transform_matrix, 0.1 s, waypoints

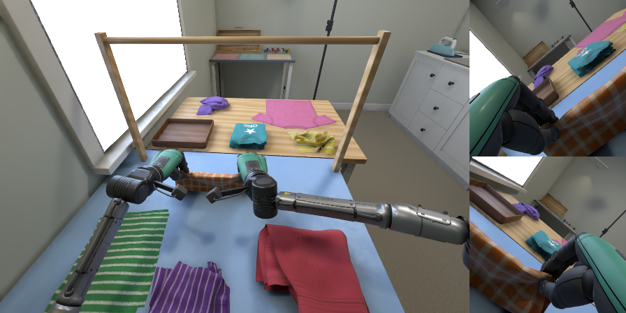R 625 37 863, 52 11 -85, 83 18 53, 0, tips 15 40 123, 21 53 126, 5 51 125, -12 48 120, -27 58 109. L 624 219 864, 53 -8 -85, -83 15 -53, 0, tips 14 -34 125, 22 -47 125, 4 -48 126, -12 -47 121, -27 -56 109. Base. Head 6 29. Camera 157 9 1286, 79 9 -60, 10 -100 -1
right matrix: -0.209 0.827 0.521 0.625 0.978 0.175 0.115 0.037 0.003 0.534 -0.846 0.863; gripper: 0.000; thumb: 0.015 0.040 0.123; index: 0.021 0.053 0.126; middle: 0.005 0.051 0.125; ring: -0.012 0.048 0.120; little: -0.027 0.058 0.109
left matrix: -0.167 -0.834 0.526 0.624 -0.986 0.146 -0.081 0.219 -0.009 -0.532 -0.847 0.864; gripper: 0.000; thumb: 0.014 -0.034 0.125; index: 0.022 -0.047 0.125; middle: 0.004 -0.048 0.126; ring: -0.012 -0.047 0.121; little: -0.027 -0.056 0.109
base: 0.000 0.000 0.000
head: 0.100 0.498

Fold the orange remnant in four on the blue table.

right matrix: -0.210 0.831 0.516 0.610 0.978 0.177 0.113 0.036 0.002 0.528 -0.849 0.847; gripper: 0.001; thumb: 0.017 0.054 0.118; index: 0.020 0.042 0.122; middle: 0.005 0.048 0.123; ring: -0.012 0.049 0.121
left matrix: -0.168 -0.839 0.518 0.609 -0.986 0.146 -0.082 0.218 -0.007 -0.524 -0.852 0.847; thumb: 0.015 -0.046 0.122; index: 0.021 -0.043 0.123; middle: 0.004 -0.045 0.125; ring: -0.013 -0.046 0.120
head: 0.101 0.486
